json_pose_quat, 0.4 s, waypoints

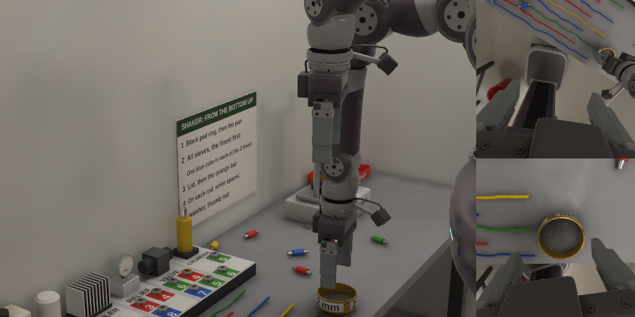R 348 -250 84, 0 0 -100, -16 -99 0, 94. L 347 -45 401, 0 0 -100, 0 -100 0, 94. Base. Camera 193 1142 776, 23 -92 -32, -97 -24 -1
{"right": {"position": [0.348, -0.250, 0.084], "rotation": [0.000, -0.997, 0.081, -0.001], "gripper": 0.094}, "left": {"position": [0.347, -0.045, 0.401], "rotation": [0.001, -1.000, 0.000, 0.000], "gripper": 0.094}, "base": [0.000, 0.000, 0.000]}

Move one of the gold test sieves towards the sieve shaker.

{"right": {"position": [0.347, -0.260, 0.033]}}
